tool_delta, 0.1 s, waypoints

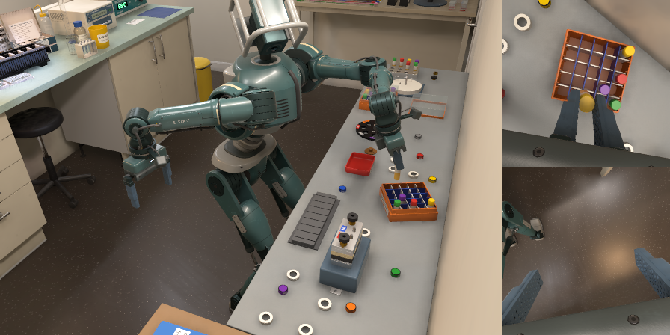R -303 724 1003, 0 100 0, -59 0 -81, 110. L 398 759 1144, 33 95 1, 1 1 -100, 17. Base. Camera 915, -3 55 84, 100 5 0

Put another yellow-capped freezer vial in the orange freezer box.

R500499499500500500500 L501499500500500499495 B500492496
